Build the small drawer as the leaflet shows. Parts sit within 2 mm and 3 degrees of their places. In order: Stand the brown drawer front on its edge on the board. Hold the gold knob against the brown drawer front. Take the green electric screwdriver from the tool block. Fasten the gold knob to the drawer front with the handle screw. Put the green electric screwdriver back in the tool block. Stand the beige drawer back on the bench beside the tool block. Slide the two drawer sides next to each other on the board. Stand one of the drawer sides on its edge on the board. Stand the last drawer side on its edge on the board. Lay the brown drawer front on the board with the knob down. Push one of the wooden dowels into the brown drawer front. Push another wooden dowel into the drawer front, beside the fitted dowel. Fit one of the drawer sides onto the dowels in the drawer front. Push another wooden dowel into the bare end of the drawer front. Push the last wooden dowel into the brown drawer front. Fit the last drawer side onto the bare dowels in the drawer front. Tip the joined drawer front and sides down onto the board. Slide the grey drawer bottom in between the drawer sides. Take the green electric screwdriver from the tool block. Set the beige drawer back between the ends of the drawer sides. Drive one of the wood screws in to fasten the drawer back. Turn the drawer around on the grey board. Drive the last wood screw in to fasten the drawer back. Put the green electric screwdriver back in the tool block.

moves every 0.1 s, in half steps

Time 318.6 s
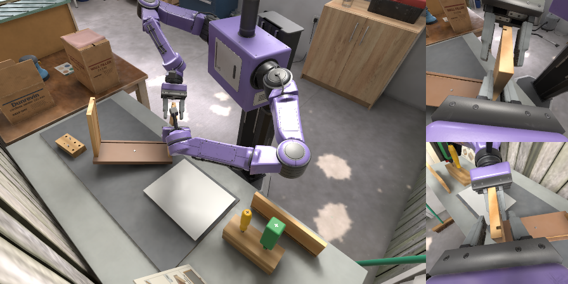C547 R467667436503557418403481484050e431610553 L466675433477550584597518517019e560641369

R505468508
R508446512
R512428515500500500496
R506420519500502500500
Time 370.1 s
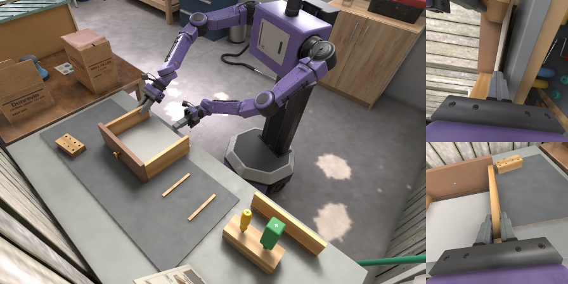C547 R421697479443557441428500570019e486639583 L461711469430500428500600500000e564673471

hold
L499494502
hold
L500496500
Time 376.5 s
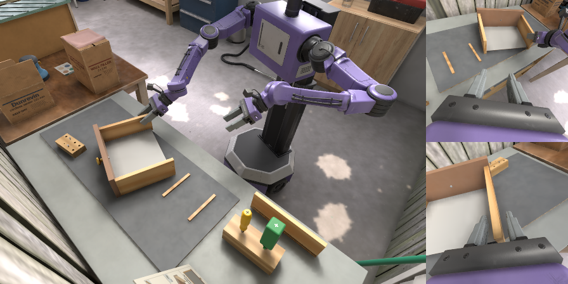C547 R425697465425557467459500591040e499642557 L518666429422561488485500599045e643631427

R522482510 L540474485498478510500
R535472515 L528482489500484506500
R548462520 L515490495499492504500
R556456526503502499500 L507496498499496502500
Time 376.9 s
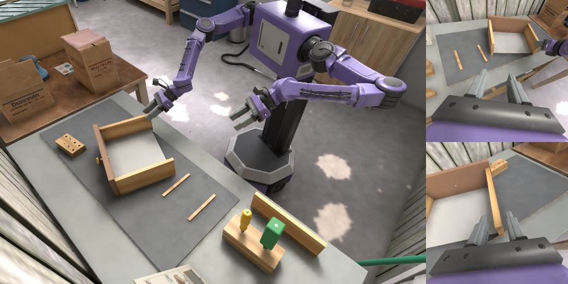C547 R431693468425557467460500591040e494637563 L523663427421558481476500597045e650625430

R556450532501508498500
R551446535501514498509
R541442539500526500500
R534436541500534500512
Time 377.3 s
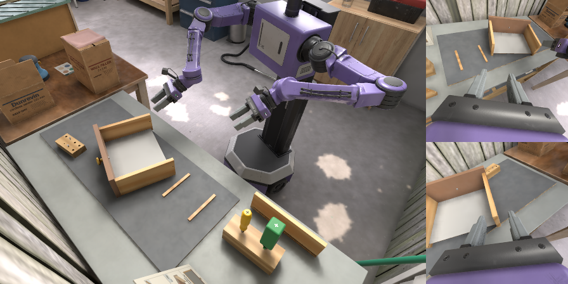C547 R441682475422557475470500595060e491627569 L523663427421558480475500597045e650625430

R528434543500542500500
R526434544501544498513
R526436544501546498500 L500500500
R526434544500546500500
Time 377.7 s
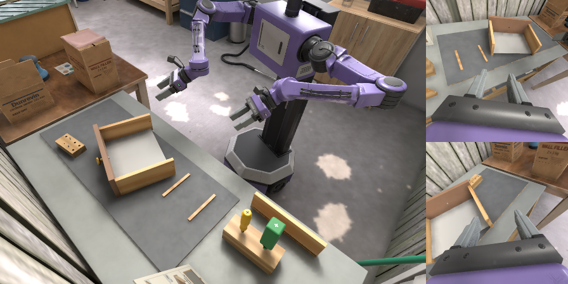C547 R445670483418557496496501600074e493617566 L523663427421558480475500597045e650625430

R526434544502546501500
R528434545502546501500
R527436542501544498500
R525440540500542500500
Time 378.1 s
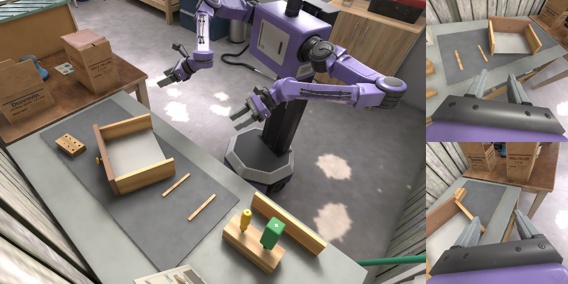C547 R450659490420557517521501598074e498608563 L523663427421558480475500597045e650625430

R520452531500534500500
R515468523500524500500
R508482512
hold
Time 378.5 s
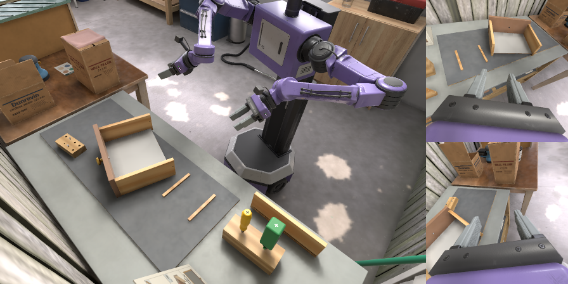C547 R453652495424557530537501593074e501604560 L523663427421558480475500597045e650625430

hold
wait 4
R497500501
hold
hold
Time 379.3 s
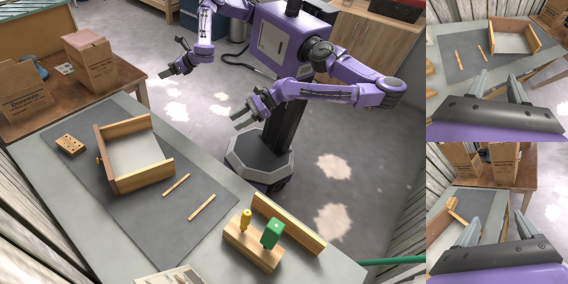C547 R453652495424557530537501593074e501604560 L523663427421558480475500597045e650625430

R500500500
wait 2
B503500502
B510500509
B521500519
